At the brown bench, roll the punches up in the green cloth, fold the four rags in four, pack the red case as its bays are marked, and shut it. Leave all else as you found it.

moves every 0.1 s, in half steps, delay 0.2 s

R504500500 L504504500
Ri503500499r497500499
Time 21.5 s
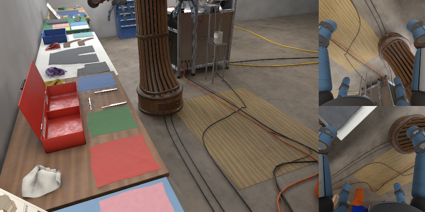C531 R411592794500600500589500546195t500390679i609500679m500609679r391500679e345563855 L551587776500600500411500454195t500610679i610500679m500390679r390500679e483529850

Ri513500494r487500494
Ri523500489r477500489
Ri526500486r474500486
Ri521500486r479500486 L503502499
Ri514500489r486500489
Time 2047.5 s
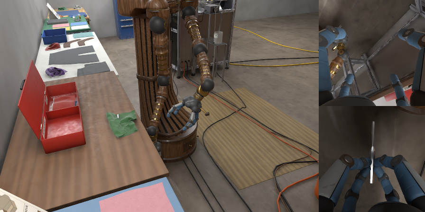C531 R477842619500600500584500446011t500486676i516503677m503516677r486497677e502694684 L526710564442581488523502403159t500589679i590500679m500410679r410500679e569632674

R499456502e500460500 L498454506e497454497
R499458502e499460497 L500458506e495454496
R500458500e498460495 L500460504e493452495
R500460500e498460495 L499458504e493450495
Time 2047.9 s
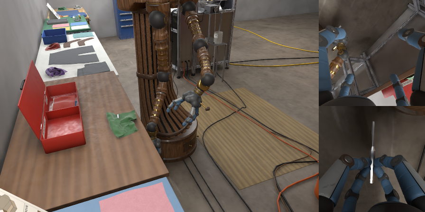C531 R477833619500600500584500446011t500486676i516503677m503516677r486497677e502685684 L525701563442581488523502403159t500589679i590500679m500410679r410500679e569623674

R500456500e499460497 L499454504e497452497
R500456500e499460497 L500454504e497454497
R499458502e499460497 L500458504e495452496
R499460502e498460495 L499460504e493452495
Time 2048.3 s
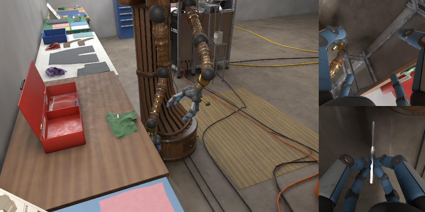C531 R477824619500600500584500446011t500486676i516503677m503516677r486497677e502676684 L525692563442581488523502403159t500589679i590500679m500410679r410500679e569614674

R499458502e499460497 L499456504e495452496
R500458500e499460497 L500458506e495452496
R500456500e499460497 L500458504e497452497
R500456500e499460497 L499456504e497452497
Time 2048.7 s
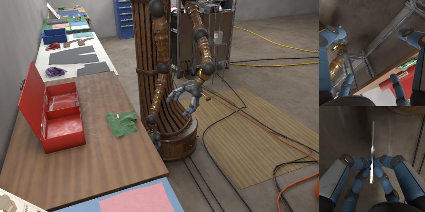C531 R477815619500600500584500446011t500486676i516503677m503516677r486497677e502667684 L525683563442581488523502403159t500589679i590500679m500410679r410500679e569605674

R499456502e499460497 L499454504e495452496
R499458502e499460497 L500456506e495452496
R499460502e498460495 L500458506e493452495
R500458500e498460495 L500458504e493452495
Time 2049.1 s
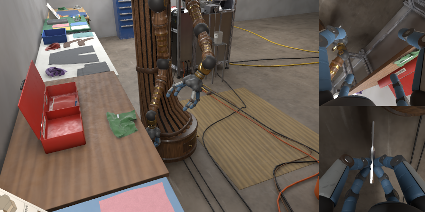C531 R477806619500600500584500446011t500486676i516503677m503516677r486497677e502658684 L526675563442581488523502403159t500589679i590500679m500410679r410500679e569597674

R500458500e499460497 L498458506e495450496
R499456502e499460497 L499456504e497452497
R499456502e499460497 L500456504e495452496
R499458502e499460497 L500456506e493450495
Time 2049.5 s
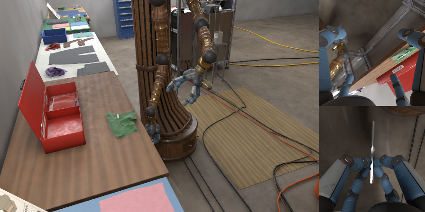C531 R477798619500600500584500446011t500486676i516503677m503516677r486497677e502649684 L525666564442581488523503403159t500589679i590500679m500410679r410500679e569588674

R499460502e498460495 L498458506e493450495
R500462500e496460492 L499460504e492448493
R500466500e494462487 L500466504e490446492
R499474502e495468490 L500474506e490454492
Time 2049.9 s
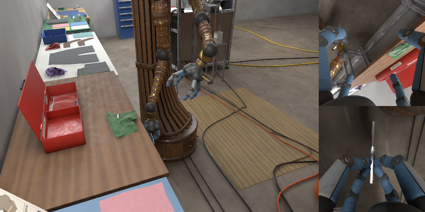C531 R477789619500600500584500446011t500486676i516503677m503516677r486497677e502640684 L526657563442581488523502403159t500589679i590500679m500410679r410500679e569579674

R499480502e498480493 L498480506e491468495
R501486503e499490497 L498486506e495482496
Le497490497
R499496502
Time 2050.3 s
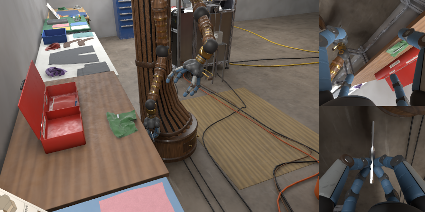C531 R477784619500600500584500446011t500486676i516503677m503516677r486497677e501634682 L525652563442581488523502403159t500589679i590500679m500410679r410500679e568571674

L500496504
hold
hold
R502484501500512500500
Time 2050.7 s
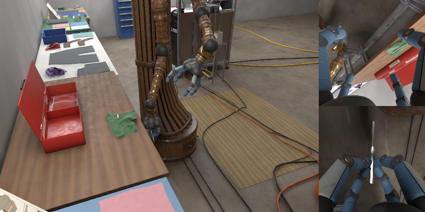C531 R477783619500600500584500446011t500486676i516503677m503516677r486497677e501633682 L526651563442581488523502403159t500589679i590500679m500410679r410500679e568570674

R502470501500524500500
R501466503500528500500
R502468501500528500500
R502468501500528500500
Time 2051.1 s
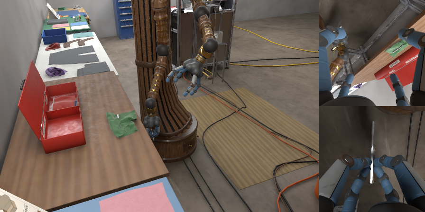C531 R477780619500600500579500439011t500486676i516503677m503516677r486497677e503633685 L526651563442581488523502403159t500589679i590500679m500410679r410500679e568570674

R502466501500528500500
R502466501498526499500e507496522
R502468501498526499500e505496521
R502468501500528500500
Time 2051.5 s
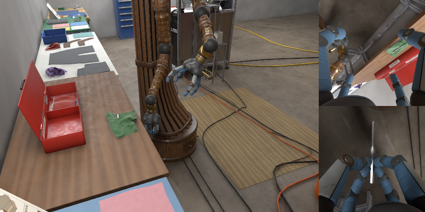C531 R477773619500600500564500423011t500486676i516503677m503516677r486497677e506632690 L526651563442581488523502403159t500589679i590500679m500410679r410500679e568570674

R501468503500528500500
R502468501500528500500e507496515
R503468499500526500500e497496518
R504468501500526500500
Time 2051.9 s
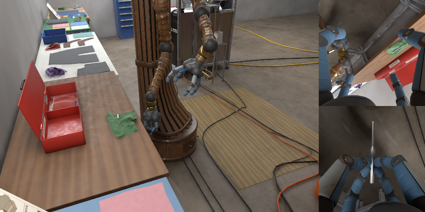C531 R478767619500600500547500412011t500486676i516503677m503516677r486497677e509630694 L526651563442581488523502403159t500589679i590500679m500410679r410500679e568570674

R501468503500528500500
R499468502500528500500
R499470502500530500500e505496510
R500470500500530500500e497496514
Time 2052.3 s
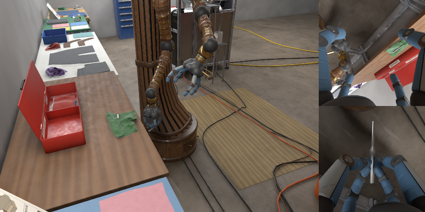C531 R479761619500600500530500405011t500486676i516503677m503516677r486497677e510629698 L526651563442581488523502403159t500589679i590500679m500410679r410500679e568570674

R500470500500530500500e502498511
R499472502500530500500e512496507
R499472502500530500500e515496506
R499470502498530499500e505496508
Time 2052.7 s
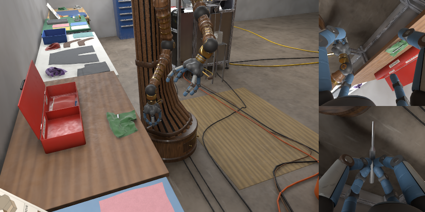C531 R478754619500600500505500400011t500486676i516503677m503516677r486497677e511628701 L526651563442581488523502403159t500589679i590500679m500410679r410500679e568570674

R499470502498530499500e498496512
R499470502500530500500e501496509
R499470502500530500500
R499472502500530500500e504498506
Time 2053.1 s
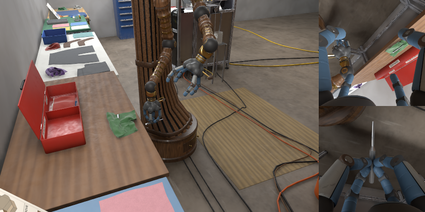C531 R479747619500600500482500402011t500486676i516503677m503516677r486497676e513627704 L526651563442581488523502403159t500589679i590500679m500410679r410500679e568570674

R499472502500530500500e495498509
R499470502500530500500e502498507
R499470502500530500500
R499470502500530500500
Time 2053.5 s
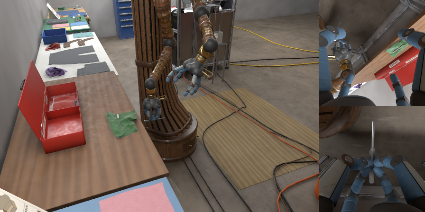C531 R479742619500600500459500409011t500486676i516503677m503516677r486497677e514626706 L526651563442581488523502403159t500589679i590500679m500410679r410500679e568570674

R501470503500530500500e504498506
R499470502500530500500e495498509
R499470502500530500500e500498506
R499468502498530499500e510496502
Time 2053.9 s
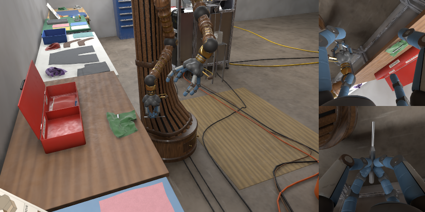C531 R479735619500600500439500421011t500486676i516503677m503516677r486497677e517625708 L526651563442581488523502403159t500589679i590500679m500410679r410500679e568570674

R499466502500530500500e505496504
R499464504500532500500e495498509
R497464503500532500500
R497464503500530500500
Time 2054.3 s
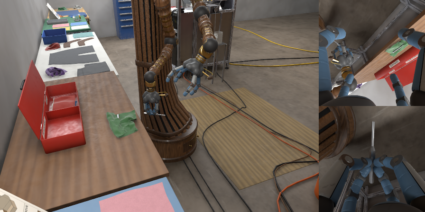C531 R478729619500600500423500437011t500486676i516503677m503516677r486497677e518624710 L526651563442581488523502403159t500589679i590500679m500410679r410500679e568570674

R497468501500528500500e504498501
R499480502500518500500e495500502
hold
hold
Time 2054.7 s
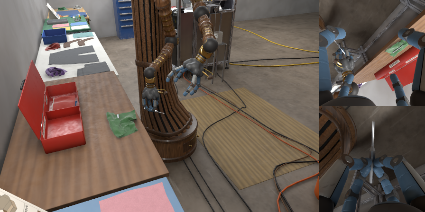C531 R478722619499600500411500454011t500486676i516503677m503516677r486497677e519623711 L526651563442581488523502403159t500589679i590500679m500410679r410500679e568570674

R499498502
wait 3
R499498504
hold
hold
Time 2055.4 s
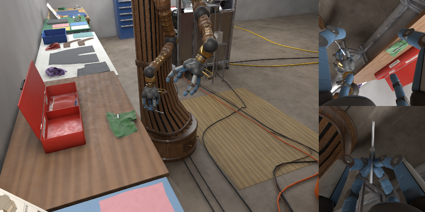C531 R478721619499600500409500459011t500486676i516503677m503516677r486497676e518623712 L526651563442581488523502403159t500589679i590500679m500410679r410500679e568570674

hold
R499484504498514499500
R499468504498526499500e503498503
R499462504500532500500e493498506
R497464503500532500500e499500502
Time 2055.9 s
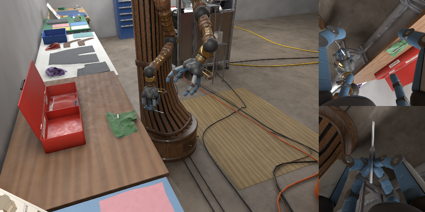C531 R478719619500600500407500462011t500486676i516503677m503516677r486497676e519623712 L526651563442581488523502403159t500589679i590500679m500410679r410500679e568570674

R497464501500532500500e510498497
R497464501500532500500e503500499
R497464503500530500500e492500504
R497464503500530500500e497500501
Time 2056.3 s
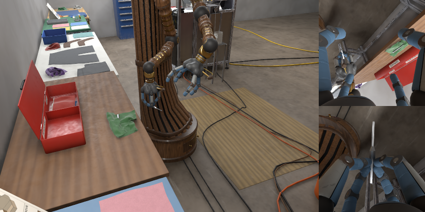C531 R478712620500600500401500486011t500486676i516503677m503516677r486497677e520622713 L526651563442581488523502403159t500589679i590500679m500410679r410500679e568570674

R497464503500532500500e497500501
R499464504501530498500e490500503
R497458503500526500500e495500502
R492450504500522500500
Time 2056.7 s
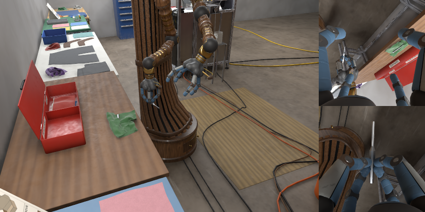C531 R477704620500600500400500510011t500486676i516503677m503516677r486497677e520622715 L526651563442581488523502403159t500589679i590500679m500410679r410500679e568570674

R492446505500518500500
R492446505500518500500
R492446505500520500500e494504493
R490446503500520500500e480506497
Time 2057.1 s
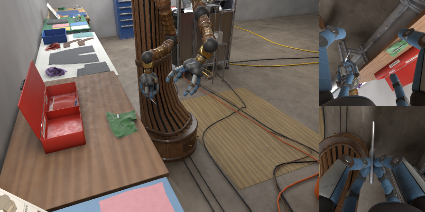C531 R476694620500600500404500527011t500486676i516503677m503516677r486497677e520621715 L526651563442581488523502403159t500589679i590500679m500410679r410500679e568570674

R490446503500518500500e486506493
R492448504501518498500
R492448505501520498500
R489450502500518500500
